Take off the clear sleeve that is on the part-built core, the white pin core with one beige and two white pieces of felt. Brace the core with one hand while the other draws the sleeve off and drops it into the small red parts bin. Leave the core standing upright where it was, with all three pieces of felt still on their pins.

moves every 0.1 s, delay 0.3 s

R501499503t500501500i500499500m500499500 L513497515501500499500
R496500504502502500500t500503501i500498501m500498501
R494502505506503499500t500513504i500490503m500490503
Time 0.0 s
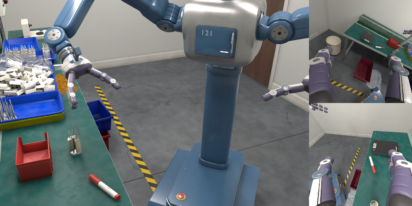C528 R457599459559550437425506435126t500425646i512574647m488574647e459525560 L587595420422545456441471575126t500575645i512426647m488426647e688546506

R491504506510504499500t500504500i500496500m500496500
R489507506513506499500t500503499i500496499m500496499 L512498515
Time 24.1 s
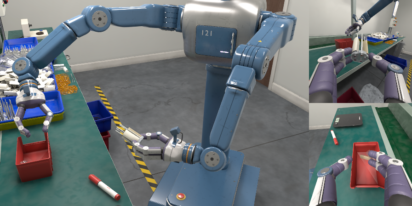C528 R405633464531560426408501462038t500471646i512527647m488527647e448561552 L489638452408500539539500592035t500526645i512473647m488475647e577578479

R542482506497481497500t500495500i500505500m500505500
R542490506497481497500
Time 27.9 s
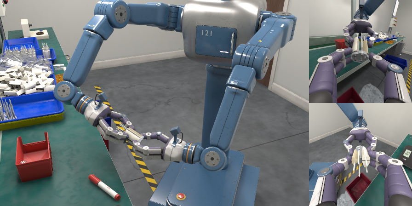C528 R478633457583543465462498407037t500471646i512525647m488525647e466552531 L490638452408500539539500592035t500526646i512474646m488475646e577578479

hold
Rm500498499
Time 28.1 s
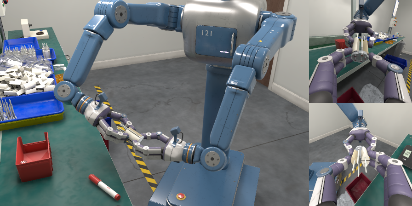C528 R478633456583543465462498407037t500471646i512525647m488524647e466552531 L490638452408500539539500592035t500526646i512474646m488475646e577578479

Rt500504499m500497499
Ri500496499
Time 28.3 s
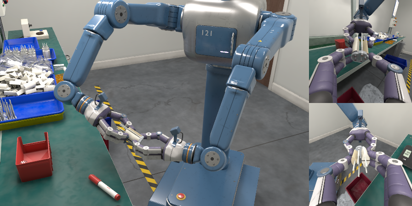C528 R478633457583543465462498407035t500472645i512525647m488525646e466552531 L489638452408500539539500592035t500526646i512474646m488475646e577578479

hold
Rm500497500
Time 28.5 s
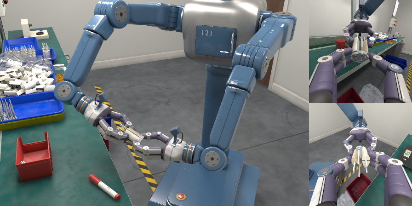C528 R478633457583543465462498407035t500473646i512525647m488525646e466552531 L490638452408500539539500592035t500526646i512474646m488475646e577578479

Rt500505499
Lt500495499i500504499m500503499
Lt500498500i500501500m500501500
Lt500501500i500499500m500499500
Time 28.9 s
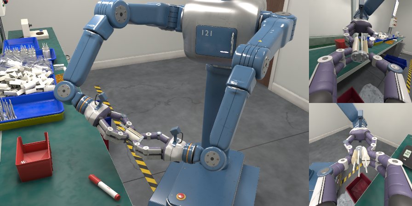C528 R478633457583543465462498407035t500472645i512525647m488525647e466552531 L489638452408500539539500592035t500526646i512474646m488475646e577578479

Lt500503500i500497500m500497500
Lt500505500i500495500m500495500
Lt500506500i500494500m500494500
Lt500504500i500497500m500496500
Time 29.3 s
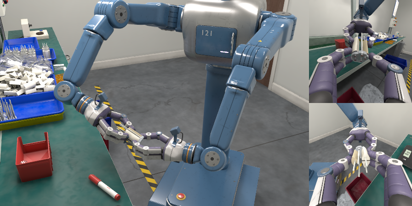C528 R478633457583543465462498407035t500472645i512525647m488525647e466552531 L489638452408500539539500592037t500527646i512473647m488474647e577578479

Li500499500
R500498502 L503497504t500503500i500498500m500497500
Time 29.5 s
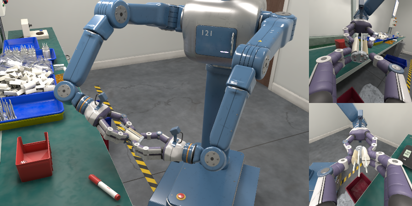C528 R478633457583543465462498407035t500473646i512525647m488525647e466552531 L489638452408500539539500592042t500530646i512470647m488471647e577578479

R497497504500501501500 L506497503
R492495506501502501500 L510497501t500505500i500495500m500495500
R486493509504506502500 L514497499
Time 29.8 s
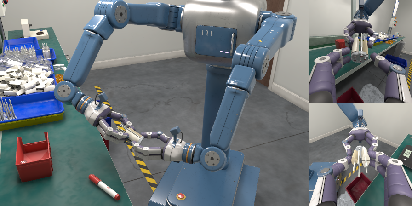C528 R478633457583543465462498407035t500473646i512525647m488525647e466552531 L489638452408500539539500592048t500533646i512468647m488469647e577578479

R481493511508510502500 L517497498t500505500i500495500m500495500
R478494512511515503500m500497499 L521496496t500504500i500496500m500495500
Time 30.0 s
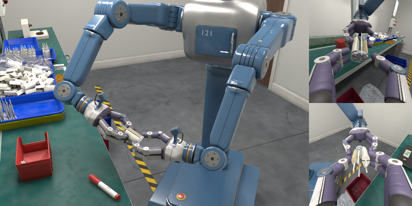C528 R478633457583543465462498408035t500473646i512525647m488525647e466552531 L490638452408500539539500592050t500534646i512467647m488467647e577578479

R478496512513518505500 L524495495t500505500i500495500m500494500
R479497512515519505500 L526494494t500505500i500495500m500495500
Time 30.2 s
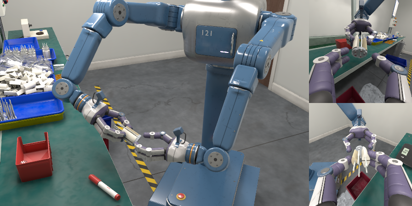C528 R475632458582545463459500409035t500473646i512525647m488525647e465550533 L492638451408500539539500592055t500537646i512464647m488465647e578577478

R480497511516520505500 L529492491t500505500i500494500m500495500
R482498510516520505500 L529491491t500505500i500495500m500496500
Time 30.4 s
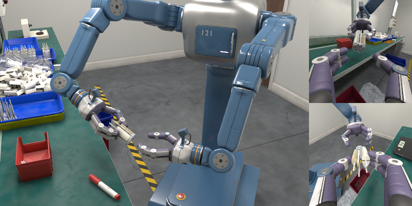C528 R471631460577549459450506413035t500473646i512525647m488525647e462546537 L496637449408500539539500592060t500539646i512462647m488462647e580576477

R483499509516520506500 L528490492t500505500i500494500m500494500
R483500510516521506500 L525490493t500504500
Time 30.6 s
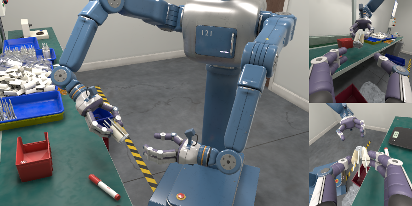C528 R466630461569556455439512422035t500473646i512525647m488525646e461541541 L501636447408500539539500592066t500542646i512459647m488459647e583575475

R483500510516521505500 L522491494t500506500i500494500m500494500
R483501509516520505500 L518491495
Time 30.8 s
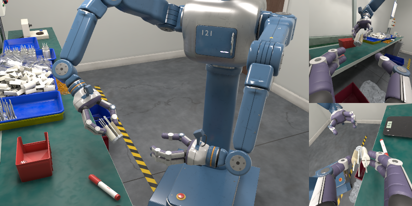C528 R462630463561563452428518433035t500473646i512525647m488525646e460537545 L507635445408500539539500592072t500545646i512456647m488456647e586573473

R483501509516520505500 L516491495t500505500i500495500m500495500
R483502509516520505500 L512493498t500504500i500496500m500496500
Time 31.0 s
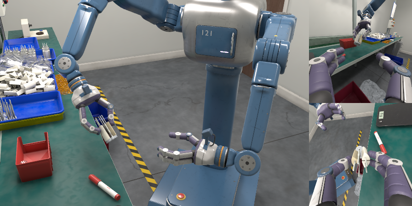C528 R458631464551571452418522447035t500473646i512525647m488525646e460533548 L512633443408500539539499592078t500548646i512453647m488453647e589571472

R482502510516521505500 L509494499
R481503510516521505500 L505496501m500498500
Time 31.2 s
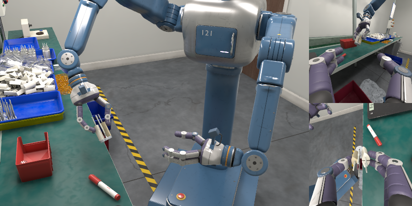C528 R454631466541578453411524462035t500473646i512525647m488525646e461530550 L516632441408500539539500592084t500551646i512450647m488450647e592569471

R481504510516521505500
R480505510516521505500
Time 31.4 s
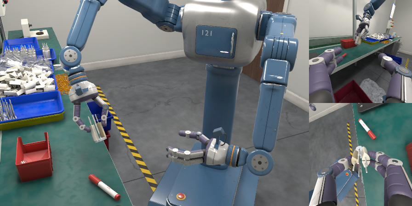C528 R451632467533584457406525477035t500473646i512525647m488525646e462528551 L518631440408500539539500592088t500553646i512448647m488448647e593568470

R480506510516521505500
R479509510517521506500
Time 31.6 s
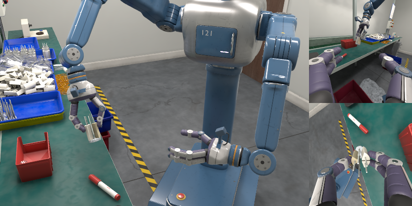C528 R447633469524590463403523494035t500473646i512525647m488525646e463527550 L519630439408500539539500592091t500555646i512447647m488447647e594568470

R479512511516521505500
R480519511515520505500
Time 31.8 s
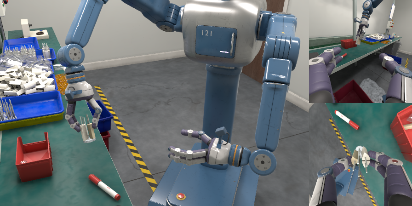C528 R442634471516594470402520510035t500473646i512525647m488525646e465527548 L519630439408500539539500592091t500555646i512447647m488446647e594568470

R482525510514518505500
R488526508510513504500
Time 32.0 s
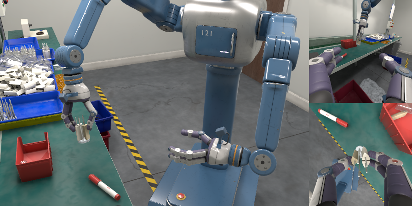C528 R438636472509597479404514526035t500473646i512525647m488525646e466528545 L519630439408500539539500592091t500555646i512447647m488446647e594568470

R493524506506508502500
R497516504
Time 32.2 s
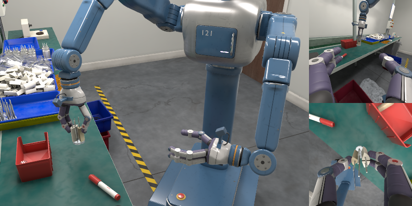C528 R433640474503599489409508540035t500473646i512525647m488525646e467532541 L519630439408500539539500592091t500555646i512447647m488446647e594568470

R499511504501501501500
hold
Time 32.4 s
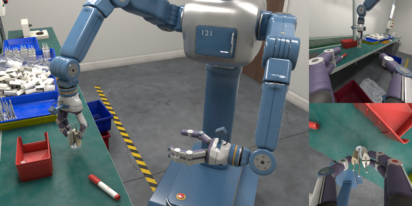C528 R430646475500600497413502550035t500473646i512525647m488525646e467538536 L519630439408500539539499592091t500555646i512447647m488446647e594568470

hold
hold
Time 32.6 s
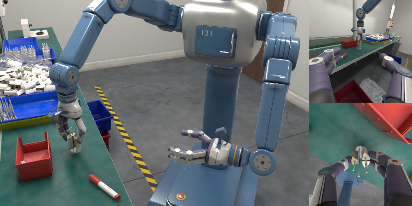C528 R430650476500600499415500552035t500472646i512525647m488525646e467541534 L519630439408500539539499592091t500555646i512447647m488446647e594568470

hold
hold
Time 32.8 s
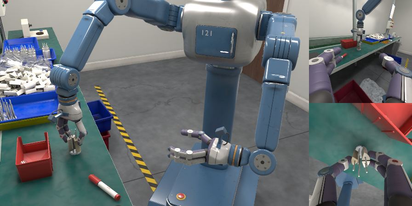C528 R429652476499600499415500552035t500473646i512525647m488525646e467542534 L519630439408500539539500592091t500555646i512447647m488446647e594568470

hold
hold
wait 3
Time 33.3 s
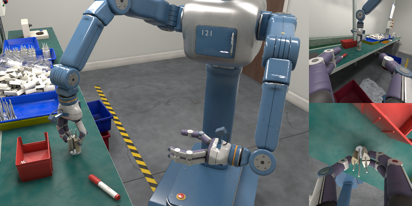C528 R429652476499600499415500552035t500472646i512525647m488525646e467542534 L519630439408500539539500592091t500555646i512447647m488446647e594568470

Rt500504499
Rt500502500i500498500m500499500
R501500503t500499500i500501500m500501500
Rt500497500i500503500m500503500
Rt500495500i500505500m500505500
Rt500496500
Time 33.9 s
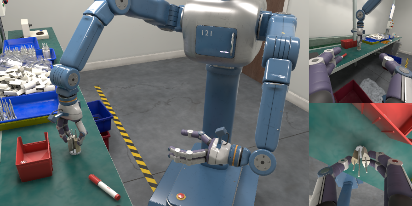C528 R429652476499600499415500552035t500472646i512525647m488525646e467542534 L519630439408500539539500592091t500555646i512447647m488446647e594568470

Rt500498500i500503500
R500498504i500502500m500502500
